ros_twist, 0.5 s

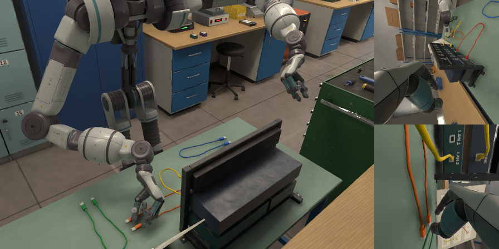R 570 -334 796, 27 -76 -59, 95 30 5, 13, tips 21 34 153, 23 82 155, 9 54 93. L 665 400 1123, 76 -3 -64, 0 100 -6, 12, tips 21 -35 153, 23 -81 155, 9 -54 93. Base. Camera 1205 -675 1710, -63 54 -57, 63 78 4

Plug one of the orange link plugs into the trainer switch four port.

right_twist: {linear: {x: 0.002, y: 0.000, z: -0.037}, angular: {x: 0.00, y: 0.00, z: 0.00}}
right_gripper: {position: 0.013}
right_thumb: {thumb_x: 0.000, thumb_y: 0.000, thumb_z: 0.000}
right_index: {index_x: 0.000, index_y: 0.000, index_z: 0.000}
right_middle: {middle_x: 0.000, middle_y: 0.000, middle_z: 0.000}
left_twist: {linear: {x: 0.000, y: 0.000, z: 0.000}, angular: {x: 0.00, y: 0.00, z: 0.00}}
left_gripper: {position: 0.012}
left_thumb: {thumb_x: 0.000, thumb_y: 0.000, thumb_z: 0.000}
left_index: {index_x: 0.000, index_y: 0.000, index_z: 0.000}
left_middle: {middle_x: 0.000, middle_y: 0.000, middle_z: 0.000}
cmd_vel: {linear: {x: 0.000, y: 0.000}, angular: {z: 0.000}}
